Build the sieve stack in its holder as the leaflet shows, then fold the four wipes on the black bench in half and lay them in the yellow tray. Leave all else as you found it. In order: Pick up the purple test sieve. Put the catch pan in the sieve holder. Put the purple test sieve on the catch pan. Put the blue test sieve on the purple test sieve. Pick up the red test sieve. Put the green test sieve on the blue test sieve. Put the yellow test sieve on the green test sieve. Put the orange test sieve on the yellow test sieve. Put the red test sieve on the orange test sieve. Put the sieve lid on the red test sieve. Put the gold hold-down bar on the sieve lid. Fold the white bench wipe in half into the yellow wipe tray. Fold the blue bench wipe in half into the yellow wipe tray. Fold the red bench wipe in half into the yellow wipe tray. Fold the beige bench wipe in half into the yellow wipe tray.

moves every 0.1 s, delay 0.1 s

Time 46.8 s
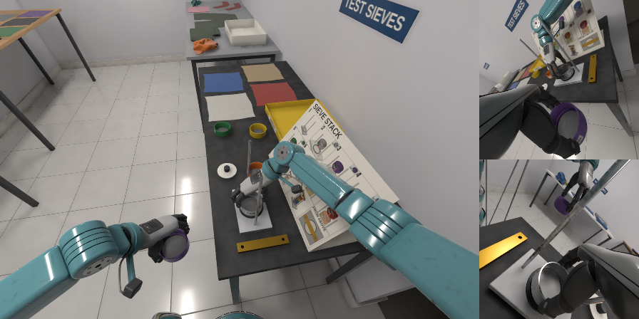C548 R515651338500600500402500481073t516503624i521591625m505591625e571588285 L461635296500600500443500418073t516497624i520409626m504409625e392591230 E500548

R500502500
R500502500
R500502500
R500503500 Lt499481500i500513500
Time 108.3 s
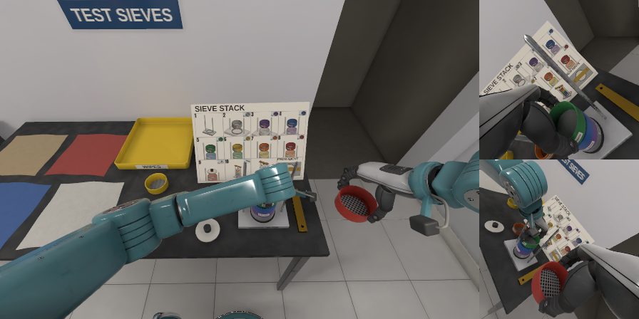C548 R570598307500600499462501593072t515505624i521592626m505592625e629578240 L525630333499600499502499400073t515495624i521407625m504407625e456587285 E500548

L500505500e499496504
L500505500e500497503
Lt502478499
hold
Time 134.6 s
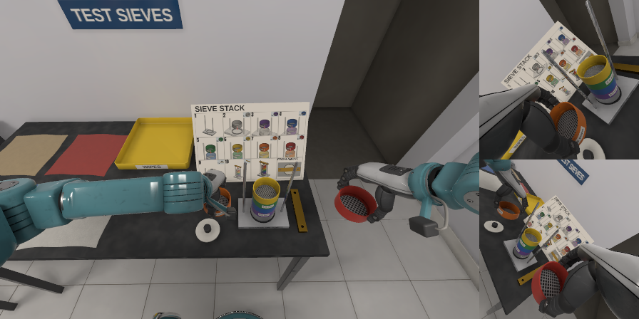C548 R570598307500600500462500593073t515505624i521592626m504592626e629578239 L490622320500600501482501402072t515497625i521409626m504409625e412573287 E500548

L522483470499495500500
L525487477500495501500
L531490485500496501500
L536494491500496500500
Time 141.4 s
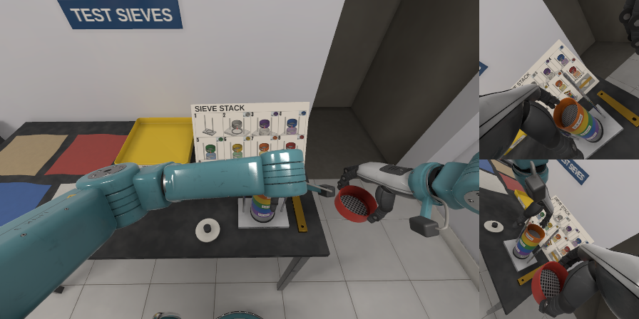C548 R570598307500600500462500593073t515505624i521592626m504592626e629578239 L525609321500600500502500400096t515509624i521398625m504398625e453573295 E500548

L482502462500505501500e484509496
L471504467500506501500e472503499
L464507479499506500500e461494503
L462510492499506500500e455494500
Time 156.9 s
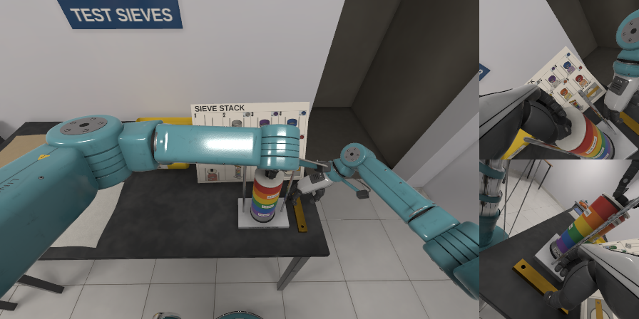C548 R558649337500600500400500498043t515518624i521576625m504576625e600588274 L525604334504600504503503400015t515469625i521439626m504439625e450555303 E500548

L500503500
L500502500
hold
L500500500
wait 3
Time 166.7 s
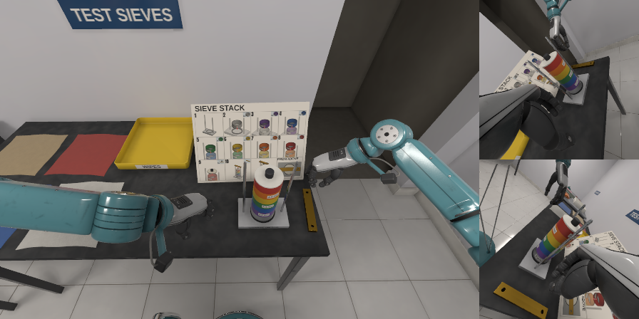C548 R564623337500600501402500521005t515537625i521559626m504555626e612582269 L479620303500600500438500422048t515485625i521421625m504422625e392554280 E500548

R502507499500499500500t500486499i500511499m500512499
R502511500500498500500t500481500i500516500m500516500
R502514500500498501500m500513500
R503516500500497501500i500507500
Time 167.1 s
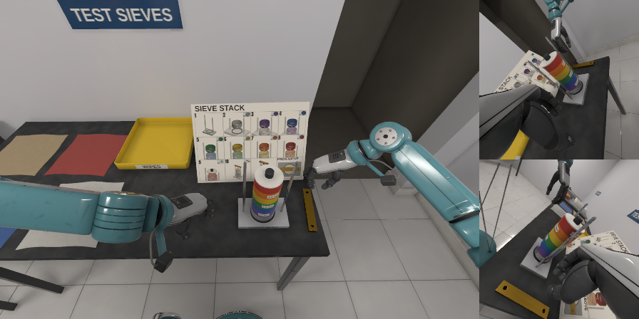C548 R564626337500600500402500520025t515527624i521567625m504566625e612583269 L479620303500600500438500422048t515485625i521421625m504422625e392554280 E500548

R504518500500497501500
R504521500500497501500
R503523500500496500500
R503525500500496500500
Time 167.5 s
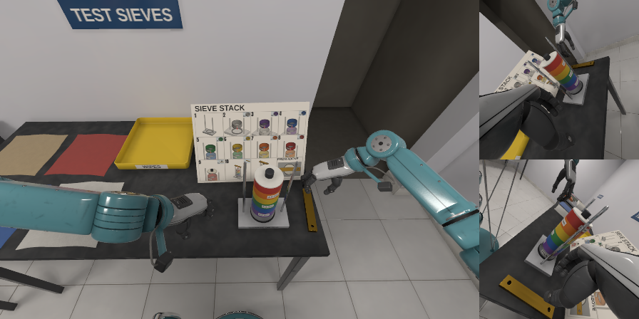C548 R566634337498600500401498515040t515519625i521574625m504574625e610585269 L479620303500600500438500422048t515485625i521421625m504422625e392554280 E500548

R503526500500496501500
R502526500500496501500
R501525501500497501500
R500523500500498500500
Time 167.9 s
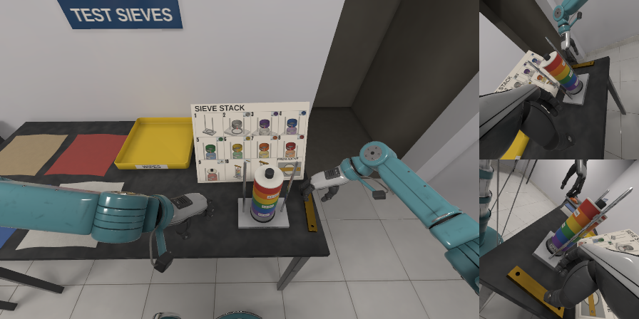C548 R567645337497600500400497509040t515519625i521574625m504574625e606587270 L479620303500600500438500422048t515485625i521421625m504422625e392554280 E500548

R500521500
R500519500
R500516500
R500514500
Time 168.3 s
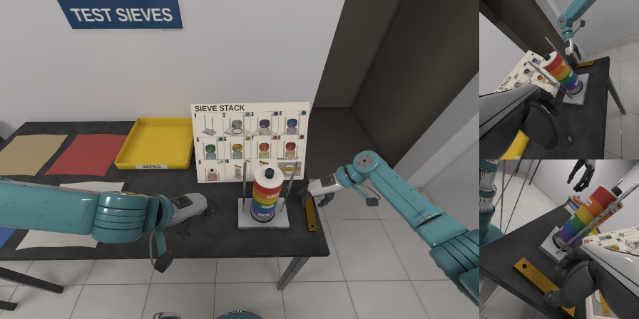C548 R567654337497600500400497507040t515519625i521574625m504574625e601589272 L479620303500600500438500422048t515485625i521421625m504422625e392554280 E500548

R500512500
R500508500
hold
hold
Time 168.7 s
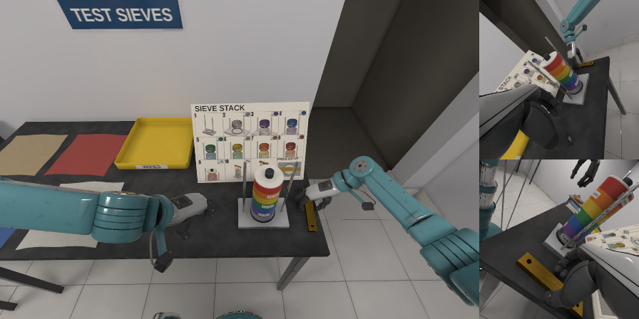C548 R567659337497600500400497507040t515519625i521574625m504574625e599590273 L479620303500600500438500422048t515485625i521421625m504422625e392554280 E500548

hold
R500502500
R500505500
R500505500
R499504500501500500500
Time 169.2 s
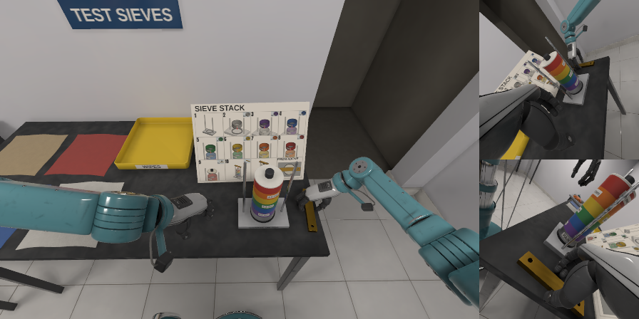C548 R567660337497600500400497508040t515519625i521574625m504574625e598590273 L479620303500600500438500422048t515485625i521421625m504422625e392554280 E500548

R499504500
R500504500
Rt500501499
hold
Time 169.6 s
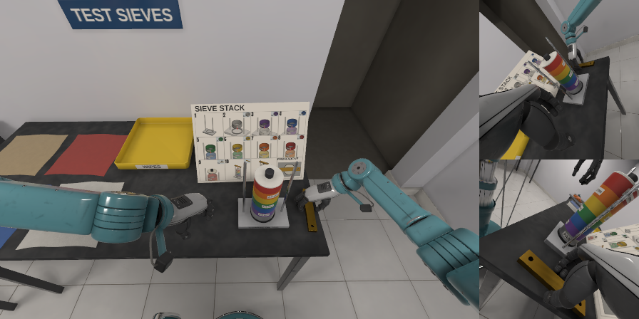C548 R567661338498600501400497508040t515519625i521574625m504574625e598591273 L479620303500600500438500422048t515485625i521421625m504422625e392554280 E500548

hold
hold
R500502499t499501500
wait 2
Rt499503500i500497500m500497500
R500502499499500501500t500504500i500495500m500495500
Rm500495500
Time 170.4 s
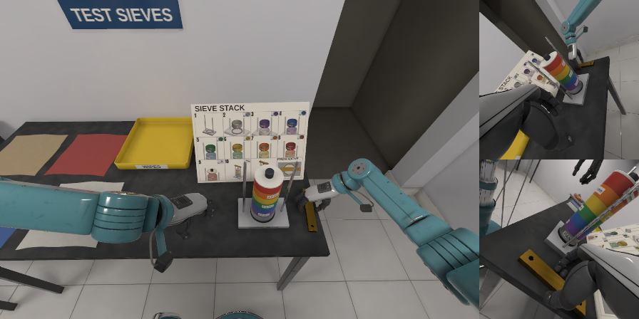C548 R567662337498600501400498508040t515519624i521574625m504573625e598591273 L479620303500600500438500422048t515485625i521421625m504422625e392554280 E500548

R499503500t500504500i500495500m500495500
R499503500500500501500t500504500i500495500m500495500
R499502499i500495500m500495500
Rt500505500i499500500m501500500
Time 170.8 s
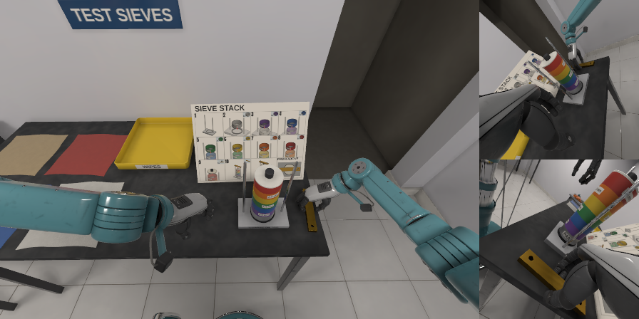C548 R567662338497600500400497508033t516519624i521568625m504568626e598590274 L479620303500600500438500422048t515485625i521421625m504422625e392554280 E500548

Rt500506500i500501500m500501500
R500503499t500507500
Rt500507500
Rt500507500
Rt500508499
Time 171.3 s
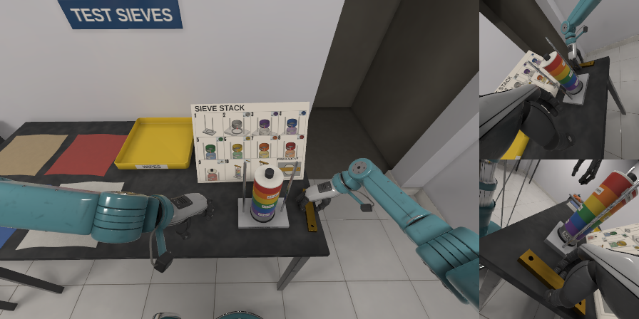C548 R567661338497600500400497508033t516521625i521568626m504568626e598590273 L479620303500600500438500422048t515485625i521421625m504422625e392554280 E500548

Rt500509499
Rt500509499
Rm500499499
Rt500509499
Rt500510499
hold
hold
Rt499511499
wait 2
Rt500512499
hold
Rt500513499m500499500
Rt500515498
Rt500516498
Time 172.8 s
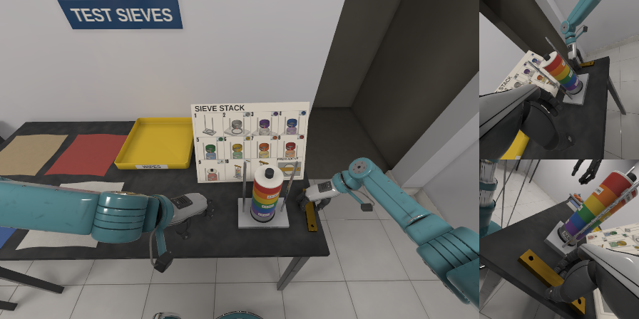C548 R567661338498600500400498508030t516524627i521569626m504569626e598590273 L479620303500600500438500422048t515485625i521421625m504422625e392554280 E500548

Rt500517497
Rt500515498
R497504499t500512497i500496499m500498499
R497502499t501519494i500491498m500495498
Rt501526491i499487496m501493497
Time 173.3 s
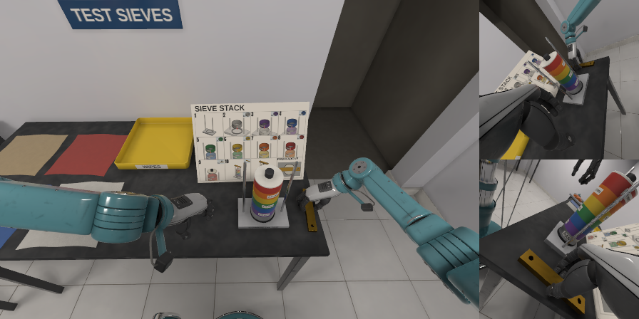C548 R567661338498600500400498508025t515529627i521569626m504569626e598590273 L479620303500600500438500422048t515485625i521421625m504422625e392554280 E500548

R498501499t502529490i499485496m501492498
R498500499i499486496
Rm500492498
Rt503528490
R498501500
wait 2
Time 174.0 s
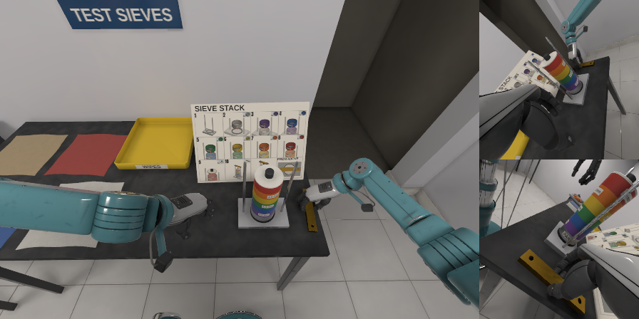C548 R567661337497600500400497508023t515531626i521568625m504568626e598590273 L479620303500600500438500422048t515485625i521421625m504422625e392554280 E500548

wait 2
R497500499
R496498499
R496496500
R496494500501500501500
R495493500
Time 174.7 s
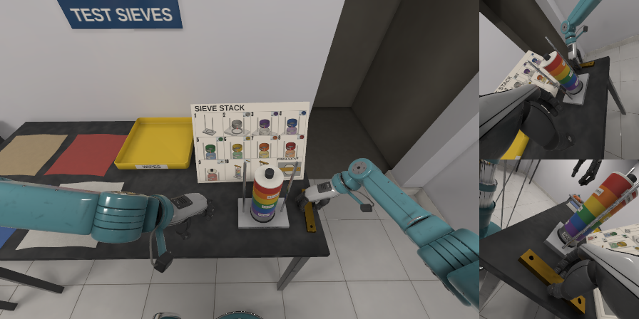C548 R566661337497600500400497508022t515531626i521568626m504569626e598591272 L479620303500600500438500422048t515485625i521421625m504422625e392554280 E500548

R494494500
R494494501
R495496500
hold
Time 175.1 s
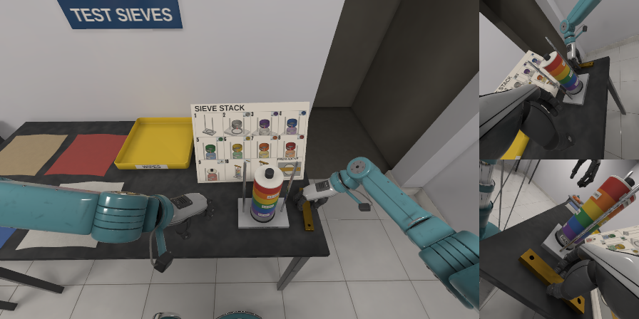C548 R564659337496600501400496508022t515531626i521568626m504569626e599591272 L479620303500600500438500422048t515485625i521421625m504422625e392554280 E500548

R499498500
hold
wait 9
Rt504527491m500491497
hold
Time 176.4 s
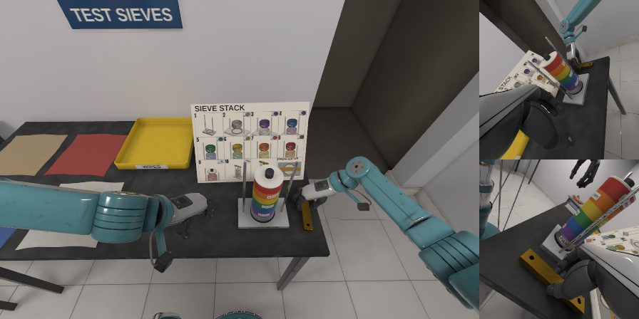C548 R563659337496600501400496508022t515531626i521568626m504569626e599591272 L479620303500600500438500422048t515485625i521421625m504422625e392554280 E500548

hold
hold
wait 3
Rt501526491i500484496
hold
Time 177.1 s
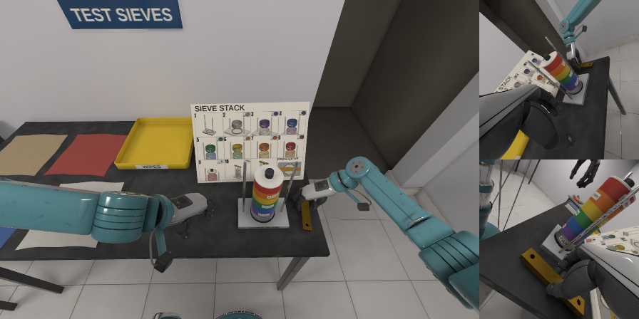C548 R563659337496600501400496508022t517531626i521569626m504569626e599591272 L479620303500600500438500422048t515485625i521421625m504422625e392554280 E500548

hold
hold
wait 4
R500500500
R500501500
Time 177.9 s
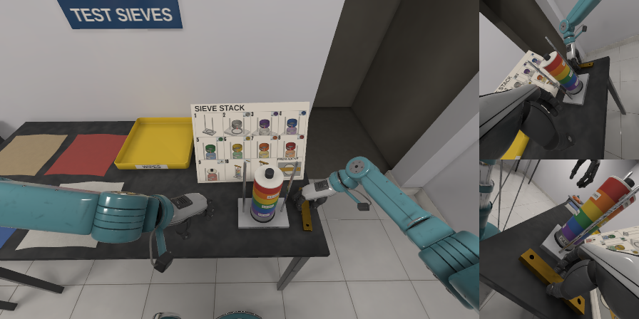C548 R563659337496600501400496508022t516531626i522569626m504569626e599591272 L479620303500600500438500422048t515485625i521421625m504422625e392554280 E500548

R500502500
R500503500
R500503500
R499502500
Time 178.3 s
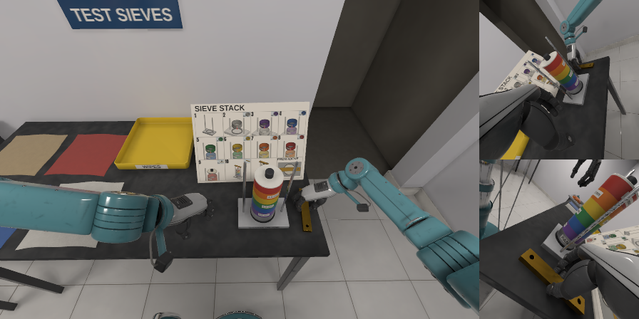C548 R563660337496600501400496508022t516531626i522569626m504569626e598591272 L479620303500600500438500422048t515485625i521421625m504422625e392554280 E500548

R500501500
R500500500
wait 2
R500502500t500513496i499492498m500495498
Rt500499500i500499500m500499500
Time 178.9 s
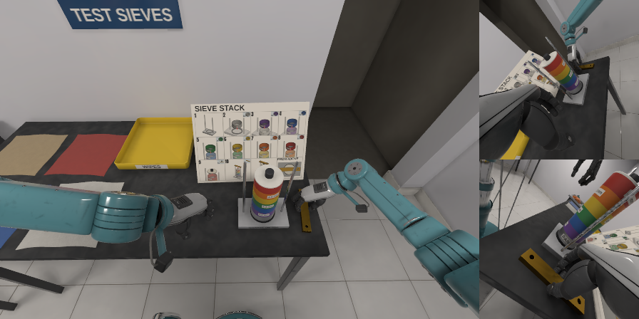C548 R563661337496600501400496508022t516531626i522569626m504569626e597591272 L479620303500600500438500422048t515485625i521421625m504422625e392554280 E500548

Ri500501500m500501500
Rt500499500i500502500m500502500
Rt500498500i500502500m500503500
Rt499497500i500503500m500503500
Rt499488499i500507500m500507500
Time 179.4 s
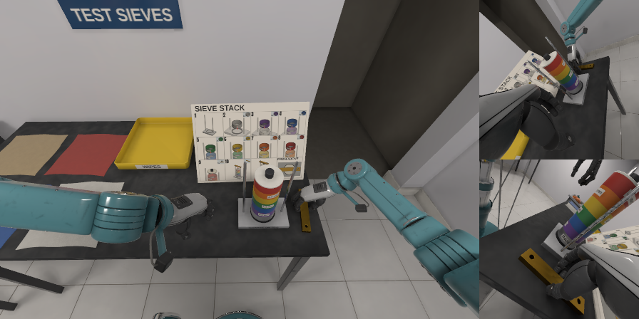C548 R563661337496600501400496508026t517530626i522571626m503571626e597591273 L479620303500600500438500422048t515485625i521421625m504422625e392554280 E500548

Rt498486498i500505499m500505499
Rt498487497i499502499m501502499
Ri499498500m501498500
Ri500496500m500496500
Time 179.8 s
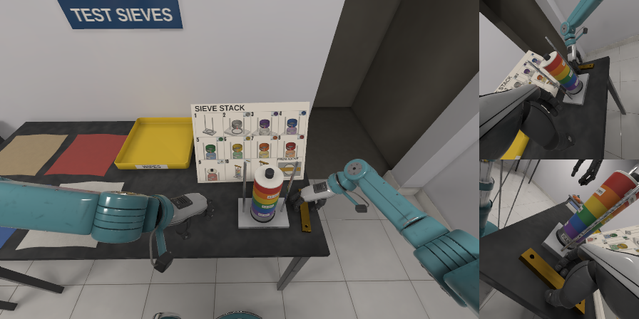C548 R563661337496600501400496508042t515519624i522576625m504576625e597591272 L479620303500600500438500422048t515485625i521421625m504422625e392554280 E500548

Rt500502501
Rt500505502m500498500
R499499500t500506501
R497499500499500497500t501506501
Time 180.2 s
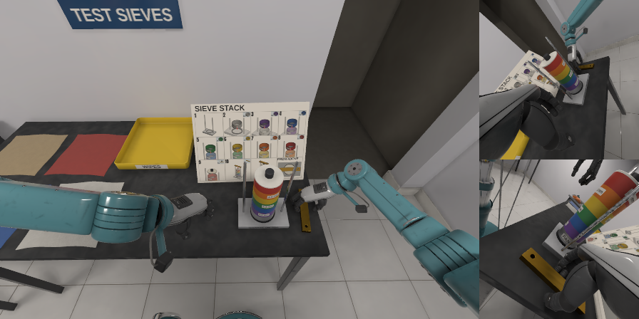C548 R563661337496600501400496508042t515516624i521573625m504573625e597591272 L479620303500600500438500422048t515485625i521421625m504422625e392554280 E500548

R495499499499501494500
R495498499500502494500t500501500
hold
R499500500500500499500
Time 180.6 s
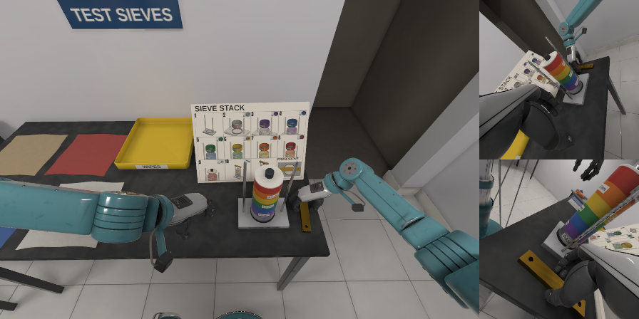C548 R562661337503600500400503509036t515522625i521572625m504573625e597592272 L479620303500600500438500422048t515485625i521421625m504422625e392554280 E500548

hold
hold
hold
R501501500t500502500i500499500m500499500
R502502501t500507499i499496499m500497499
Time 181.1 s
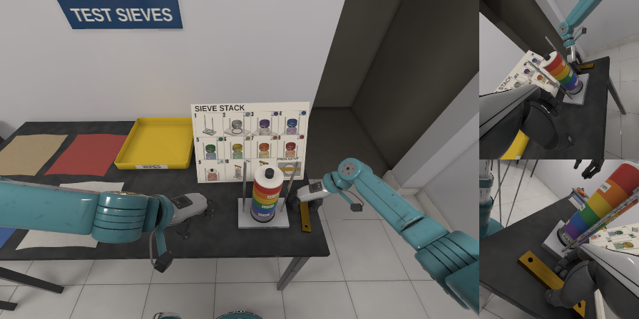C548 R561661337504600500401504509036t515521625i521572625m504573625e597592272 L479620303500600500438500422048t515485625i521421625m504422625e392554280 E500548

R502503501t500502500i500498500m500497500
R501503500t500505499i500496499m500498499
R501503500t501511498i500493499m500496499
Rt501516496i499490498m500495499
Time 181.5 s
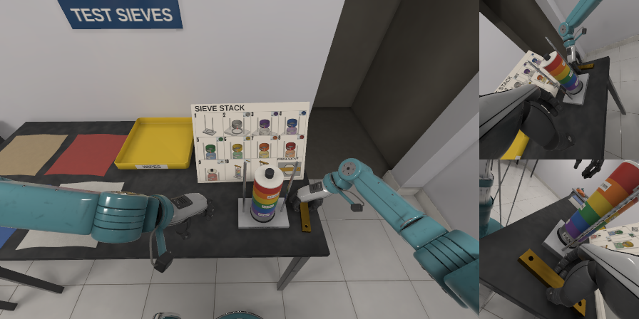C548 R562662337504600500400504509030t515525624i521570625m504570625e597592272 L479620303500600500438500422048t515485625i521421625m504422625e392554280 E500548

Rt501513496i499491498
Rt500495501i500502501m500502501
Rt500494501
Rt500494501
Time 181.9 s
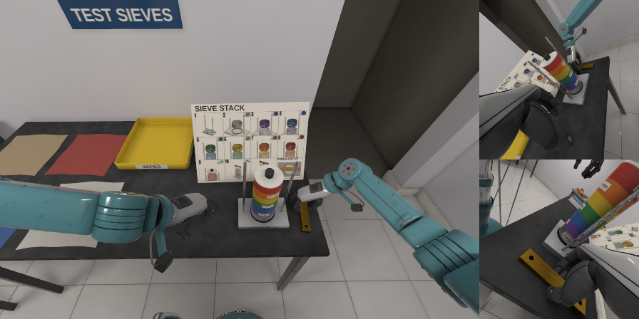C548 R562662337503600500400503509026t515527624i521567625m504568625e597592273 L479620303500600500438500422048t515485625i521421625m504422625e392554280 E500548

Rt500497500i500503501m500502501
Rt500501500
Rt500501500i500504501
hold
Ri500504501
R500502499499500499500t500505500i500502500m500495500
R500502499499501498500i500501500
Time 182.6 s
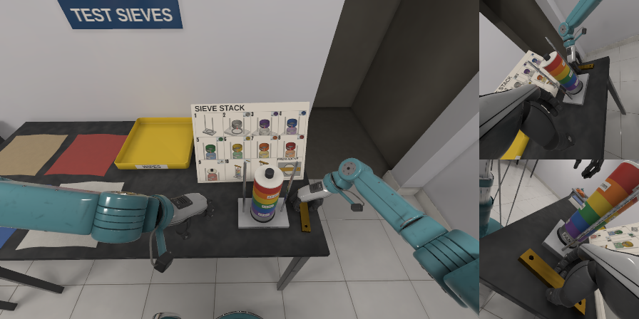C548 R562662337503600500400503509030t515524624i521568625m504569625e597592273 L479620303500600500438500422048t515485625i521421625m504422625e392554280 E500548

Rt500505500m500494500
Rt500502500m500499500
R502503499t501510497i500495499m500497498
Rt502518494i500490497m500494497
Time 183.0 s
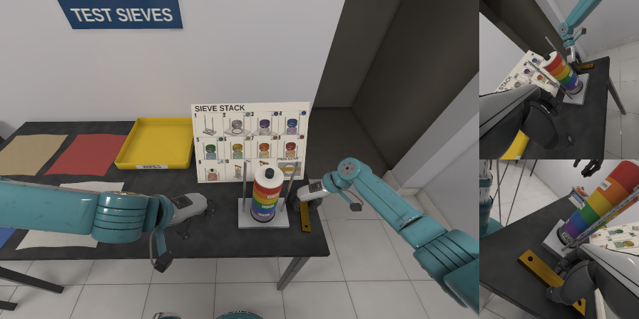C548 R562661337505600500401505510027t515526625i521569625m504567626e597592273 L479620303500600500438500422048t515485625i521421625m504422625e392554280 E500548

Rt502522492i499487496m500492497
hold
Rt502520494m500492498
R501503499
Ri500489497
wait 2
R501501500
R501499500
R501496499
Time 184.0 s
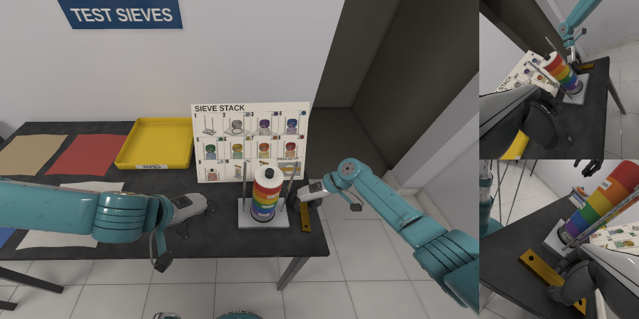C548 R562662337505600499401505510023t515529624i521567624m504567625e597592273 L479620303500600500438500422048t515485625i521421625m504422625e392554280 E500548

R501493499
R500490500
R499489501
R499489501
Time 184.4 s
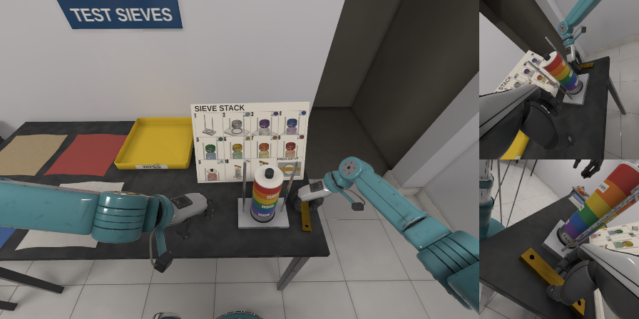C548 R562660337505600499401505510023t516529624i521567625m504567625e598591272 L479620303500600500438500422048t515485625i521421625m504422625e392554280 E500548

R499491501
hold
hold
hold
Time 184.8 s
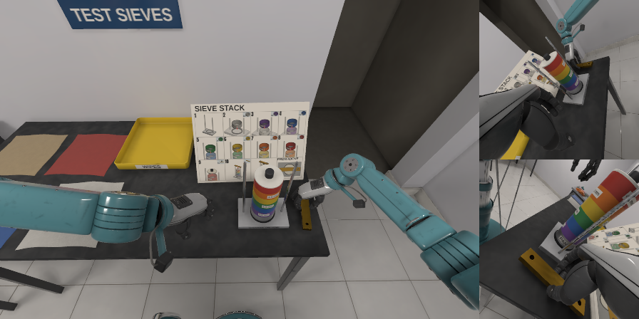C548 R562657337505600499401505510023t516529624i521567625m504567625e599591272 L479620303500600500438500422048t515485625i521421625m504422625e392554280 E500548

R500489500
R501480500501500501500
R501476500501501501500
R500477499501502501500t500519494i500488497m501491497
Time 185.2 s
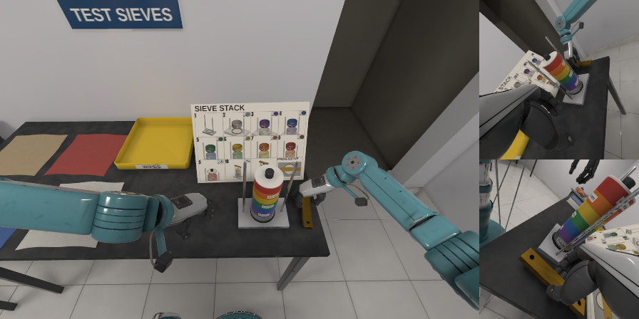C548 R562653337505600500401505510023t516529624i521567625m504567625e601590271 L479620303500600500438500422048t515485625i521421625m504422625e392554280 E500548

R500476499501501501500
R501475499501501502500
R501474500
R500474500501502501500
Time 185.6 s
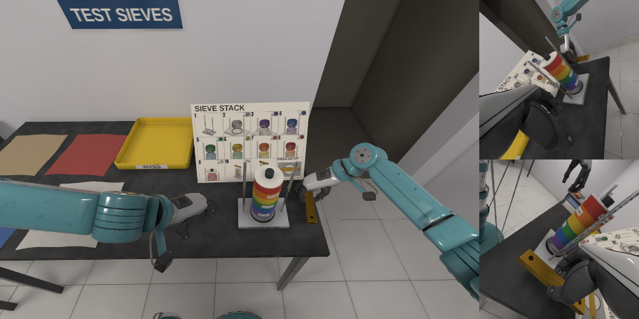C548 R562643337503600501401503512023t515529624i522567625m504567626e605588269 L479620303500600500438500422048t515485625i521421625m504422625e392554280 E500548

R499473500501503501500
R500472499500504501500
R500470500500506501500
R500469500500507500500
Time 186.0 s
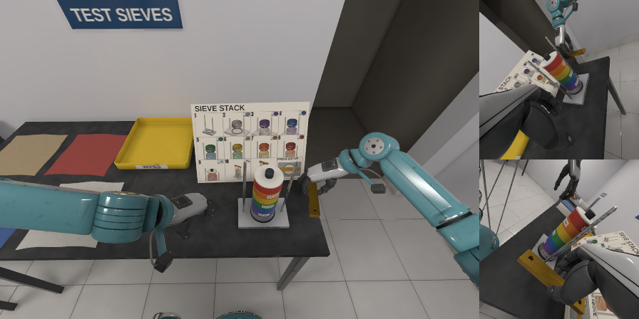C548 R562632337502600502401501516023t515529624i522567625m505567626e609586268 L479620303500600500438500422048t515485625i521421625m504422625e392554280 E500548

R500467500500507500500
R500465500500508500500
R500465499500508500500
R500466499500508500500
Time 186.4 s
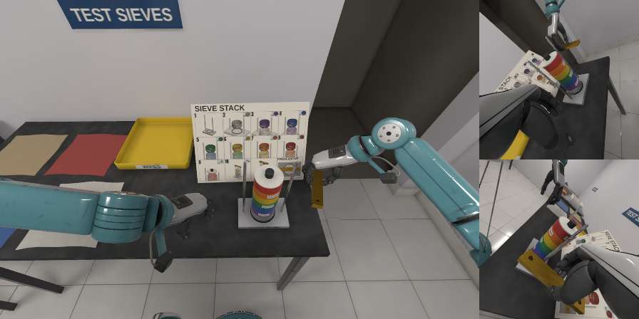C548 R562618337502600502404501527023t515529624i522567625m505567626e613582268 L479620303500600500438500422048t515485625i521421625m504422625e392554280 E500548

R500466500500508500500t502520494
R500468500500509500500
R499470499500510500500
R499472499500511500500
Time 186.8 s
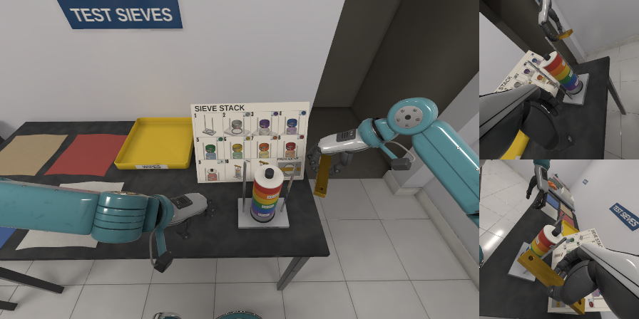C548 R562606336502600502407501537023t515529624i522567625m505567626e615579269 L479620303500600500438500422048t515485625i521421625m504422625e392554280 E500548

R497474499500513501500
R495474500500515501500
R493476499500516500500
R491479499500516500500
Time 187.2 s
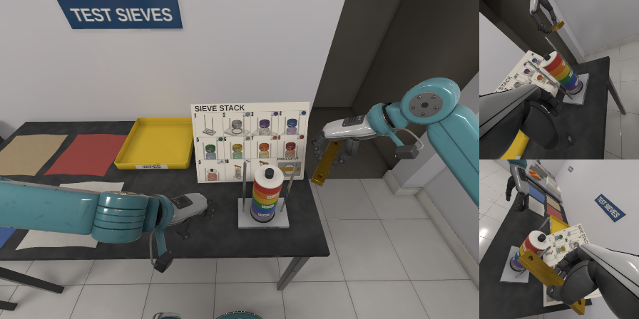C548 R562595336502600502416501554023t515529624i522567625m505567626e617576270 L479620303500600500438500422048t515485625i521421625m504422625e392554280 E500548

R490484499500515500500
R489489499500515500500
R488493499500515500500
R487496499500515500500
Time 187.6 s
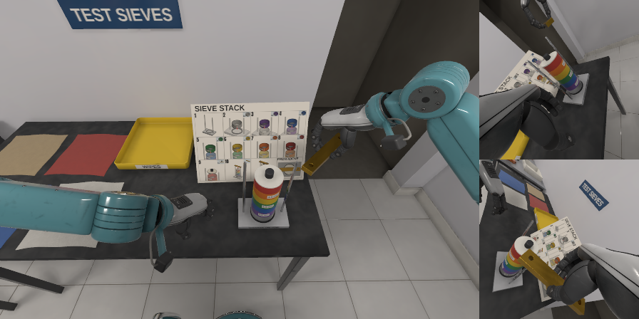C548 R557587336503600501433501574023t515529624i522567625m505567626e615575273 L479620303500600500438500422048t515485625i521421625m504422625e392554280 E500548

R485497499500514500500
R484497499500514500500
R483497499500514500500
R483498498500513500500
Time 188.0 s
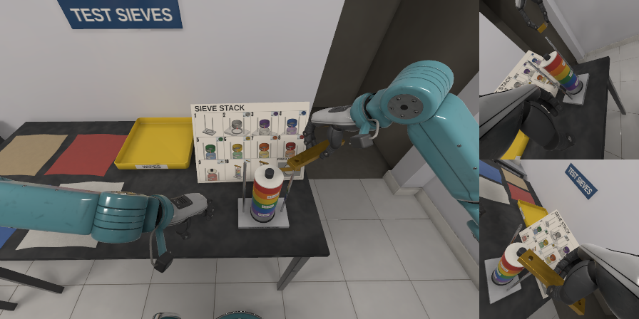C548 R551586335503600500451501587023t515529624i522567625m505567626e610576277 L479620303500600500438500422048t515485625i521421625m504422625e392554280 E500548

R482498498500512500500
R482498499500512500500
R481498499500512500500
R481498498500512500500
